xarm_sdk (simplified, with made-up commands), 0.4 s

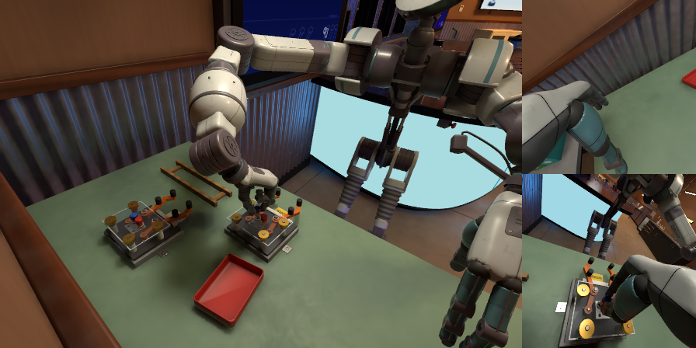R 691 -217 102, -3 1 -100, -87 50 3, 4, tips 23 41 153, 24 74 155, 9 56 78. L 811 219 241, 1 0 -100, -100 0 -1, 119, tips 21 14 152, 30 -130 154, 6 -130 154. Base. Camera 1167 80 600, -70 -43 -56, -55 84 4
right.set_servo_cartesian([691.1, -216.8, 101.5, 178.4, -0.2, -119.9])
right.set_gripper_position(28)
right.move_thumb(22.8, 40.6, 153.0)
right.move_index(23.9, 73.7, 154.8)
right.move_middle(9.2, 56.2, 77.8)
left.set_servo_cartesian([810.8, 219.3, 240.9, -179.7, -0.3, -90.1])
left.set_gripper_position(850)
left.move_thumb(21.4, 13.5, 151.9)
left.move_index(29.9, -129.6, 153.6)
left.move_middle(5.8, -130.2, 154.5)
base.move(0.0, 0.0, 0.0)

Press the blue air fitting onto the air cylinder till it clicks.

right.set_servo_cartesian([690.9, -216.8, 93.9, 178.4, -0.2, -119.9])
right.set_gripper_position(0)
right.move_thumb(25.3, 55.4, 148.8)
right.move_index(26.0, 57.8, 149.2)
right.move_middle(9.2, 56.2, 78.0)
left.set_servo_cartesian([810.8, 219.2, 240.9, -179.7, -0.3, -90.1])
left.move_middle(5.8, -130.1, 154.5)
base.move(0.1, 0.0, 0.0)
